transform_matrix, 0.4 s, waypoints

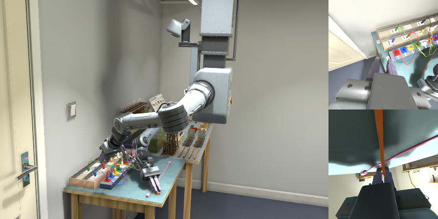R 232 219 18, -56 56 -61, -71 -71 0, 10. L 468 339 198, 56 -31 -77, -49 -87 0, 22. Base. Camera -160 1652 735, 24 -95 -20, -97 -25 3
right matrix: 0.434 -0.706 -0.560 0.232 -0.432 -0.709 0.558 0.219 -0.791 -0.001 -0.612 0.018; gripper: 0.010
left matrix: 0.669 -0.493 0.557 0.468 -0.381 -0.870 -0.312 0.339 0.638 -0.003 -0.770 0.198; gripper: 0.022
base: 0.000 0.000 0.000

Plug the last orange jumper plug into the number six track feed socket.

right matrix: 0.203 -0.838 -0.506 0.264 -0.622 -0.510 0.595 0.194 -0.757 0.194 -0.624 0.116; gripper: 0.000
left matrix: 0.669 -0.494 0.555 0.468 -0.382 -0.869 -0.313 0.339 0.637 -0.002 -0.771 0.198
